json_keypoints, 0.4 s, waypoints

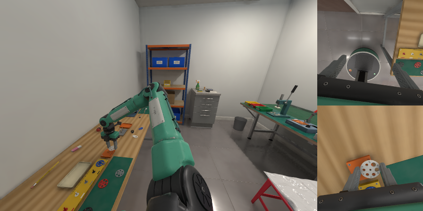R 544 -588 55, -1 1 -100, -100 0 1, 47. L 578 -12 313, 0 0 -100, 0 -100 0, 110. Camera 79 -93 584, 24 -91 -34, -97 -25 0
{"right": {"points": [544.7, -589.3, 174.8, 577.4, -588.4, 54.6, 510.8, -588.4, 55.0]}, "left": {"points": [578.1, -11.8, 433.2, 578.0, -76.7, 313.1, 577.8, 53.3, 313.3]}}

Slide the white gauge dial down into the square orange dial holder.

{"right": {"points": [550.9, -589.9, 174.3, 579.2, -589.6, 54.3, 522.6, -589.7, 54.3]}, "left": {"points": [577.8, -12.2, 433.4, 577.5, -77.1, 313.3, 577.5, 52.9, 313.4]}}
